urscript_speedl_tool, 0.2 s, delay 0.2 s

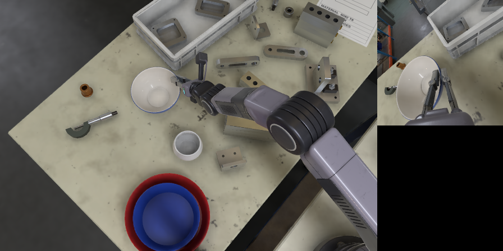R -41 863 448, -50 63 60, 85 24 46, 5. Camera 1860, -1 94 34, 100 1 0

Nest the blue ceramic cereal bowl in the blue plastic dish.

speedl(in_tool([-0.079, -0.106, -0.180, 0.14, -0.03, -0.11]), a=5)
rq_move(255)
